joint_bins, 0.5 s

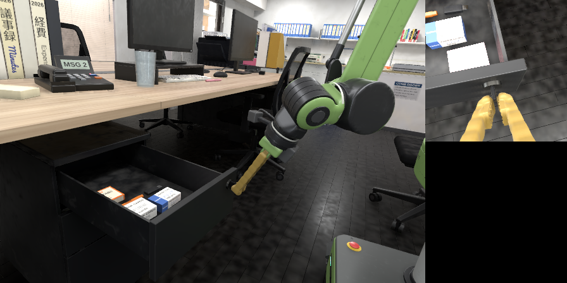R joints -37 38 163 -23 72 49, 587 296 567, 45 -12 -88, -16 -99 5, 4. Torso joints 19. Camera 441 835 868, 37 -87 -33, -91 -41 8

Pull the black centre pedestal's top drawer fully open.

118 124 135 129 135 136 0 128
